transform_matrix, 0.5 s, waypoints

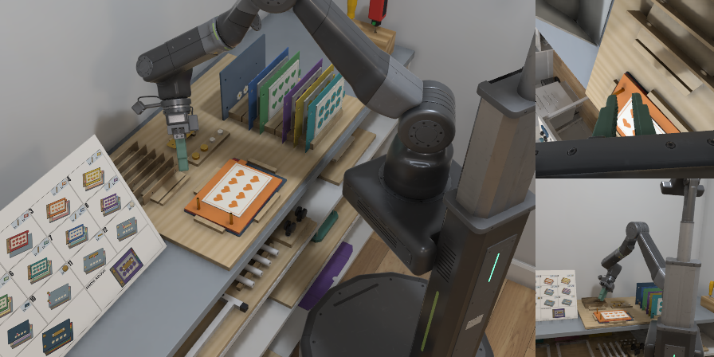R 334 459 899, -62 22 -75, 70 -29 -66, 17. Base. Camera -764 841 1961, 63 -35 -69, -49 -87 -1
matrix: 0.365 0.696 -0.619 0.334 0.931 -0.291 0.221 0.459 -0.027 -0.657 -0.754 0.899; gripper: 0.017
base: 0.000 0.000 0.000

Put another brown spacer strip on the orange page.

matrix: -0.054 0.928 -0.368 0.354 0.997 0.073 0.038 0.481 0.062 -0.364 -0.929 0.896
